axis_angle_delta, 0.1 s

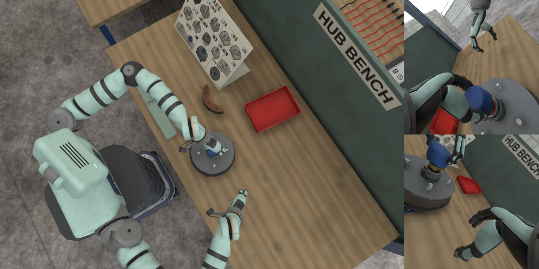R 487 -342 151, 0 0 -100, 94 35 0, 57, tips 13 4 104, 20 73 105, 6 74 106. L 511 -122 182, 1 0 -100, -58 82 0, 50, tips 13 -8 105, 20 -71 105, 5 -71 105. Base. Camera 402 -223 1235, 10 16 -98, 86 -51 0

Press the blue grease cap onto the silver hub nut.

right position: 0.0 0.0 0.0; rotation: -0.98 -0.21 0.03 0.1; thumb: 0.0 -0.1 0.0; index: 0.0 0.0 0.0; middle: 0.0 0.1 0.0
left position: 0.0 0.0 0.0; gripper: 3.5; thumb: 0.4 -4.3 -1.4; index: -0.2 2.4 -0.4; middle: 0.0 2.3 -0.6
